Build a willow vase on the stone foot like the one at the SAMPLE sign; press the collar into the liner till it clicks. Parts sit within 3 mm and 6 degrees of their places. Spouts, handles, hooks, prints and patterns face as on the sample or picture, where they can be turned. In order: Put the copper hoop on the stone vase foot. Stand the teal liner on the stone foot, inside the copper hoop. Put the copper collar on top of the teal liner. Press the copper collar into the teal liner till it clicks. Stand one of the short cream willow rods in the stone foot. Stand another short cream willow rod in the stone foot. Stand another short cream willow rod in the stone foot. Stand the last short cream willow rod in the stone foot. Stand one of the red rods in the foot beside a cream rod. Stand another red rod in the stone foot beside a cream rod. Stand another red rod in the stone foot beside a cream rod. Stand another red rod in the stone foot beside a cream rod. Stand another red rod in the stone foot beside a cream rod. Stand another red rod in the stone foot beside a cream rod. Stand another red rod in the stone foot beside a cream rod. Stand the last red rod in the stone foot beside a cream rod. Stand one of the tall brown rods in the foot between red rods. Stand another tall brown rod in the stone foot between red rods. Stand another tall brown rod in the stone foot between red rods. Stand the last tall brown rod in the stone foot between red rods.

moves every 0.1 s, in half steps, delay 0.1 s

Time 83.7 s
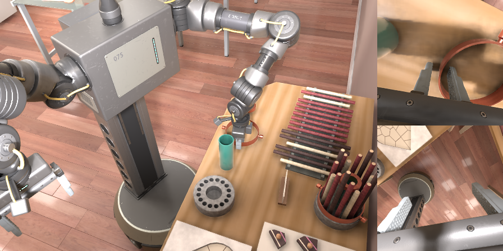C546 R409644333500600500429500429110e361571374 L526751456499600500526500597028e564644486

L501502502
L501502502500500500472
hold
hold
hold
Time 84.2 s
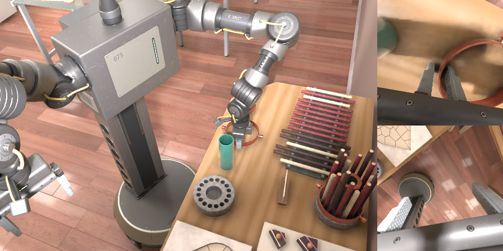C546 R409644333500600500429500429110e361571374 L526752456500600500526500597014e564645486

hold
hold
hold
hold
L500484500
L500470500
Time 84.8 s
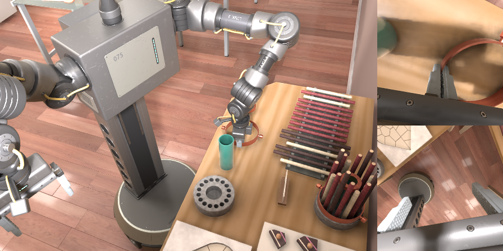C546 R409644333500600500429500429110e361571374 L526752456500600500526500597002e564645486

L499468502500498500500
L497474505502496499500
L495476512502490499500
L490476515500484500500
L480472520500476500500
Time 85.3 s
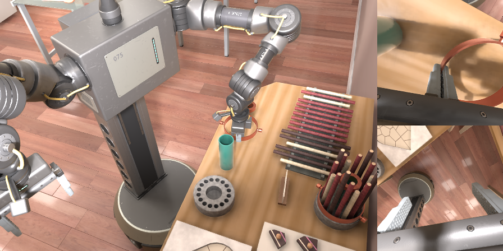C546 R409644333500600500429500429110e361571374 L525745457500600500521500598002e565640487

L470468520502468499500
L456462512500464500500e484470469
L444462498500462500500
L436464486502462499500
L433466474502462501500
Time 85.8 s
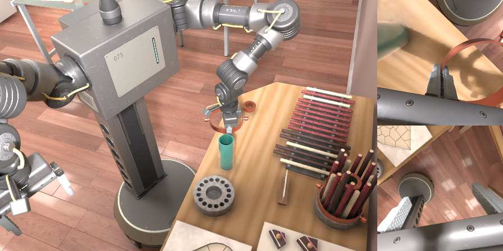C546 R409644333500600500429500429110e361571374 L514735460500600500489500599002e562633482

L435472463501462502500
L438478454500462500500
L442484445500460500500
L446490438500460500500e444488438
L454498434500462500500e446494446
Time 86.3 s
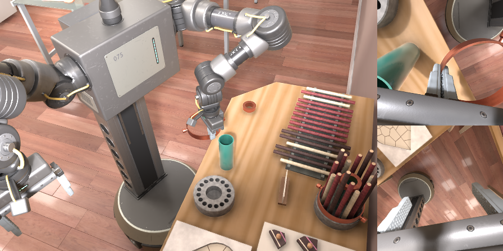C546 R409644333500600500429500429110e361571374 L497729448500600500455500589002e549628464

L461502432500462500500
L473504429500462500500
L485506425498462501500
L494508423498462501500
L504508422500464500500
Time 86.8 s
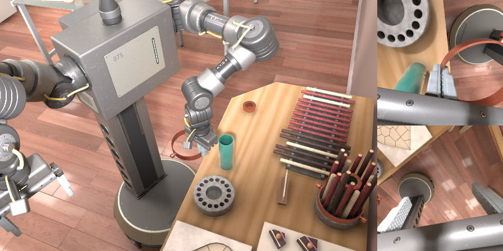C546 R409644333500600500429500429110e361571374 L490731428500600500426500568002e537629452

L518506421500462500500
L534506423498462501500
L552504424498462501500
L567502425498462501500
L573500431500466500500
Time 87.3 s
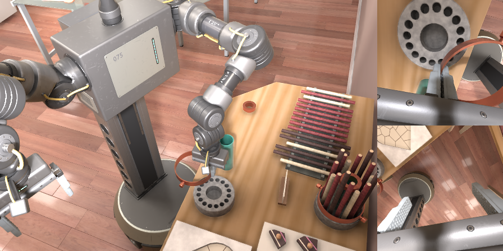C546 R409644333500600500429500429110e361571374 L498732407500600500407500538002e533633448

L571502440500470500500
L557504456498478499500
L540508473498486499500
L521512486
L507516496500498500500
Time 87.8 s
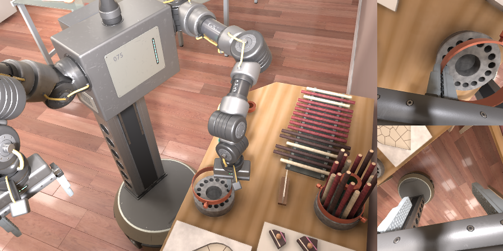C546 R409644332500600500429500429110e361571374 L513734395500600500401500517002e532636447

hold
hold
L500500500
hold
hold
L501510502
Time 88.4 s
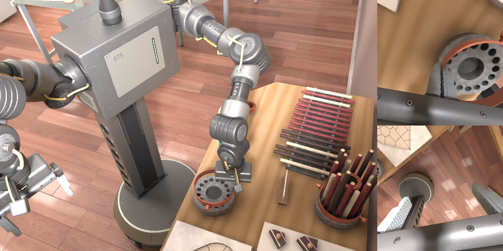C546 R409644333500600500429500429110e361571374 L513736395500600500401500516002e531638447

L501520502
L500524500
L499520498
L498516501
L499510502
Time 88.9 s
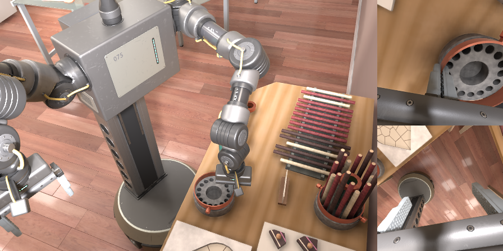C546 R409644333500600500429500429110e361571374 L513741394500600500401500516002e530642446

L501504502
L500502500
hold
hold
L500502500500500500526
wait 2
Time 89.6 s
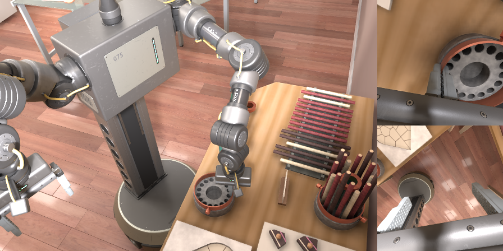C546 R409644333500600500429500429110e361571374 L513742395500600500401500517002e530643446

hold
hold
hold
L501490502
L500472500
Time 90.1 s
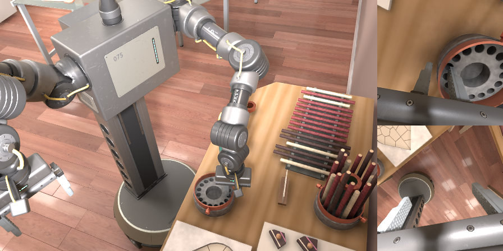C546 R409644333500600500429500429110e361571374 L513742395500600500401500517028e530643446

L501464502
L499468504
L498470517500500500540e511468510
L496462538500500500540e529460523
L494450564500500500540
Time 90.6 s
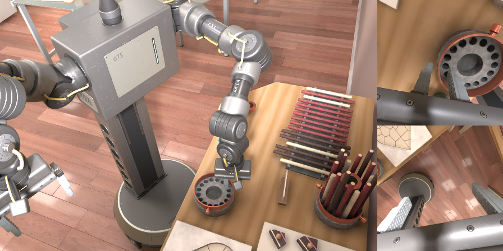C546 R409644332500600500429500429110e361571374 L513733397500600500401500517028e532636448

L490438581501500502540
L490432589501500502533
L488430590
L492436587502500499500
L497442582
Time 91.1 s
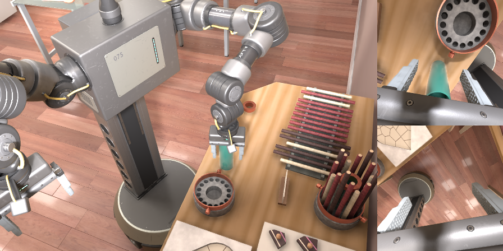C546 R409644333500600500429500429110e361571374 L511716419500600499401500517076e545623461

L501458568
L505474552
L505492534
L502510514
L501514504
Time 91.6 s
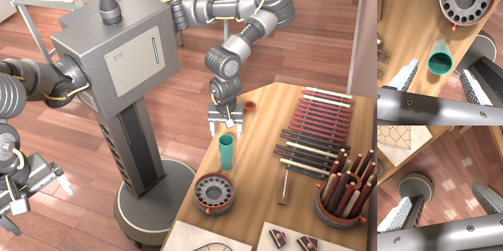C546 R409644333500600500429500429110e361571374 L511709433500600499401500517076e552616472

L500508500
hold
hold
hold
L500526500
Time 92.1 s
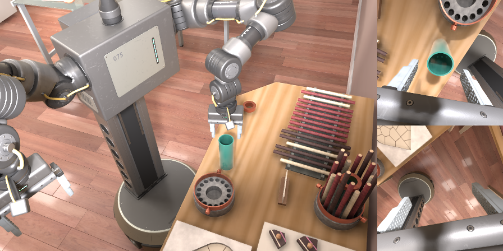C546 R409644333500600500429500429110e361571374 L511711433500600500401500517076e552617471

L500550500
L500558500e501536487
L500550500e499532488
L498536501
L499524502
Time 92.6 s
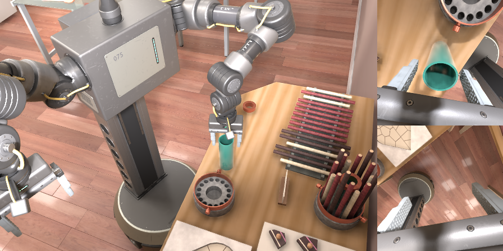C546 R409644332500600500429500429110e361571374 L511722433500600500401500517076e552625469

L500514500
L500506500
hold
hold
L500500500500500500474
hold
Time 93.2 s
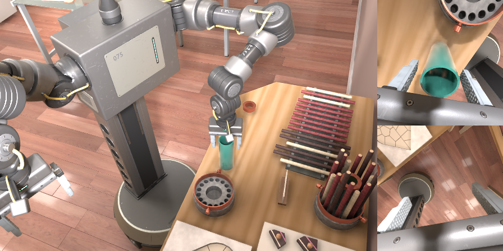C546 R409644333500600500429500429110e361570374 L511725433500600500401500517076e552628468

hold
hold
hold
hold
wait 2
L500484500
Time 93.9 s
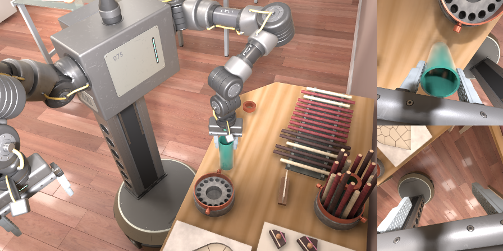C546 R409644333500600500429500429110e361570374 L511725433500600500401500517054e552628468

L500466500
L501456498
L500450494
L497436482
L493426467
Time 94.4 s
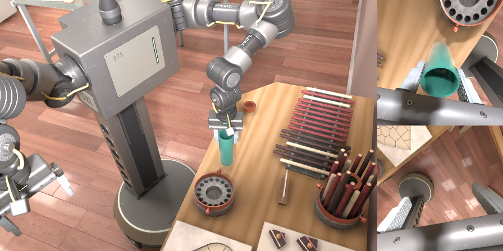C546 R409644333500600500429500429110e361570374 L511715432500600500401500517054e552622469

L484438448
L474456434
L464474418
L460486411e434492439
L461498413e432500439
